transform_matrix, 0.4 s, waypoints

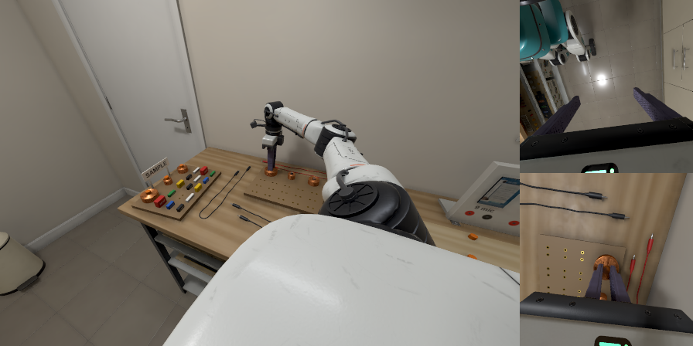R 359 -722 916, 1 0 -100, 5 -100 0, 16. L 270 330 1143, 0 0 -100, 0 100 0, 128. Base. Head -64 35. Camera 109 -80 1357, 36 -74 -57, -90 -44 0
right matrix: 0.999 0.047 0.007 0.359 0.047 -0.999 -0.002 -0.722 0.007 0.003 -1.000 0.916; gripper: 0.016
left matrix: -1.000 0.000 0.000 0.270 0.000 1.000 0.001 0.330 0.000 0.001 -1.000 1.143; gripper: 0.128
base: 0.000 0.000 0.000
head: -1.121 0.607

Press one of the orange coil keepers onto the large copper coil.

right matrix: 0.999 0.047 0.005 0.358 0.047 -0.999 -0.001 -0.721 0.005 0.001 -1.000 0.918; gripper: 0.026
left matrix: -1.000 0.000 0.000 0.270 0.000 1.000 0.000 0.330 0.000 0.000 -1.000 1.142
head: -1.119 0.607
